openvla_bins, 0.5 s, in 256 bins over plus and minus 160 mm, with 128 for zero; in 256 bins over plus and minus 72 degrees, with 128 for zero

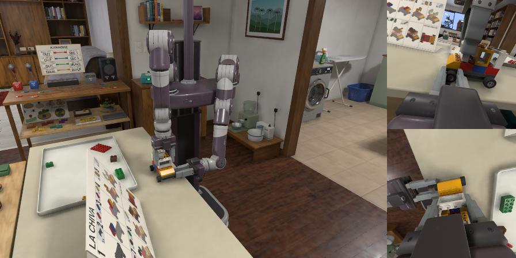R -130 141 1097, -1 91 41, -90 18 -41, 63. L -78 200 1121, -89 17 -43, -46 -36 81, 27. Base. Camera 662, 1 -91 -41

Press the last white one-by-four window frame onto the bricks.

131 129 128 128 128 128 143 128 128 128 128 128 128 0 128 128 128
